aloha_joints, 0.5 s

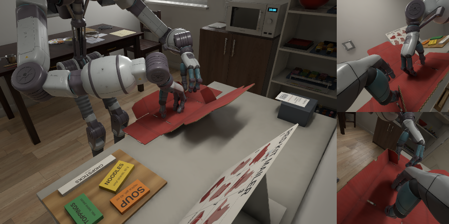R joints 67 30 -55 89 77 -77 -46, 685 -41 27, -1 -10 -99, -1 99 -10, 61, tips 22 17 153, 30 99 154, 6 99 155. L joints 35 41 -30 118 37 -52 25, 659 116 70, 21 -30 -93, -89 35 -31, 43, tips 22 -27 152, 30 -90 155, 6 -90 154. Torso joints 516. Base. Camera 1247 -659 565, -57 61 -54, 74 67 -2
[0.618, 0.714, -0.524, 2.057, 0.642, -0.902, 0.435, 0.36, 0.022, -0.027, 0.152, 0.030, -0.090, 0.155, 0.006, -0.090, 0.154, 1.171, 0.523, -0.968, 1.553, 1.350, -1.346, -0.797, 0.51, 0.022, 0.017, 0.153, 0.030, 0.099, 0.154, 0.006, 0.099, 0.155, 0.516, 0.000, 0.000, 0.000]

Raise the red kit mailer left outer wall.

[0.612, 0.761, -0.503, 2.043, 0.702, -0.867, 0.407, 0.36, 0.022, -0.026, 0.154, 0.030, -0.090, 0.155, 0.006, -0.090, 0.154, 1.174, 0.515, -0.993, 1.543, 1.312, -1.350, -0.784, 0.57, 0.022, 0.017, 0.153, 0.030, 0.111, 0.155, 0.005, 0.100, 0.155, 0.515, 0.000, 0.000, 0.000]
